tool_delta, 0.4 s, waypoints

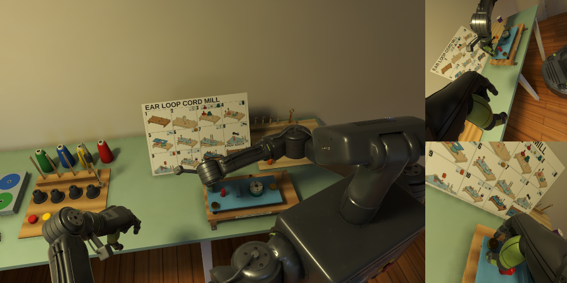R -32 912 685, 0 100 -1, 13 1 99, 18, tips 16 24 124, 15 71 125, 6 43 71, -10 41 63, -22 40 57. L -254 774 404, 1 100 -1, -61 0 -79, 25, tips 15 -19 125, 15 -74 125, 7 -44 74, -10 -40 66, -21 -39 60. Base. Camera 1770, -2 71 70, 100 3 0

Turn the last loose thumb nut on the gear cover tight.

R500499494500499465499t500500500i500499500m500501503r500500502l500500502 L500500500500500500499t500500500i500500500m500500500r500500499l499500500 B500500500
